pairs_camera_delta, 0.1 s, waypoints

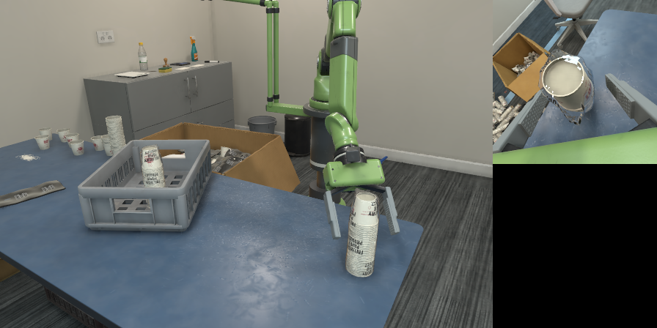R 228 127 718, 9 91 -41, -100 6 -7, 104. Camera 491, -3 -93 -38

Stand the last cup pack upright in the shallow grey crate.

position x=+0 y=+0 z=+0 rotation rx=-0.1 ry=+0.2 rz=+0.1 grip=-40
